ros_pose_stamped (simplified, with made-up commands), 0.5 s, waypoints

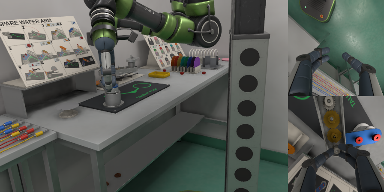R 525 -108 157, -4 6 -100, -52 85 7, 9, tips 0 -12 145, 12 14 147, -12 13 147. L 262 461 229, 0 -1 -100, -37 93 -1, 31, tips 0 25 145, 12 -24 146, -12 -24 146. Base. Camera -12 1098 403, 26 -92 -30, -97 -25 -6
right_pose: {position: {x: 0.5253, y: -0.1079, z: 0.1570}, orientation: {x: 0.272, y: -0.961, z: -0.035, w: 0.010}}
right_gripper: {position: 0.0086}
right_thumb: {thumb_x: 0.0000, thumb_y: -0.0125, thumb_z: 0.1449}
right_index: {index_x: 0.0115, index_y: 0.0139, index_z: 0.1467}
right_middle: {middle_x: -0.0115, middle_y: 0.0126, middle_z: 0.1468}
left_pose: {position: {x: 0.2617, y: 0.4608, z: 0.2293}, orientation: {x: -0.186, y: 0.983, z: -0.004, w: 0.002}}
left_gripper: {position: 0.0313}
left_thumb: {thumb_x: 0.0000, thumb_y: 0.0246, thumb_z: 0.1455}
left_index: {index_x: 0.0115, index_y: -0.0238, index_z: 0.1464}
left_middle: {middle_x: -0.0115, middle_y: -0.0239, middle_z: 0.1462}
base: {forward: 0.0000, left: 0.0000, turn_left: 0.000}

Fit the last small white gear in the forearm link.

right_pose: {position: {x: 0.5251, y: -0.1084, z: 0.1462}, orientation: {x: 0.272, y: -0.962, z: -0.035, w: 0.010}}
right_gripper: {position: 0.0000}
right_thumb: {thumb_x: 0.0000, thumb_y: -0.0070, thumb_z: 0.1427}
right_index: {index_x: 0.0115, index_y: 0.0085, index_z: 0.1448}
right_middle: {middle_x: -0.0115, middle_y: 0.0072, middle_z: 0.1448}
left_pose: {position: {x: 0.2620, y: 0.4609, z: 0.2292}, orientation: {x: -0.186, y: 0.983, z: -0.004, w: 0.002}}
left_gripper: {position: 0.0310}
left_thumb: {thumb_x: 0.0000, thumb_y: 0.0248, thumb_z: 0.1455}
left_index: {index_x: 0.0115, index_y: -0.0242, index_z: 0.1463}
left_middle: {middle_x: -0.0115, middle_y: -0.0246, middle_z: 0.1461}
base: {forward: 0.0000, left: 0.0001, turn_left: 0.000}
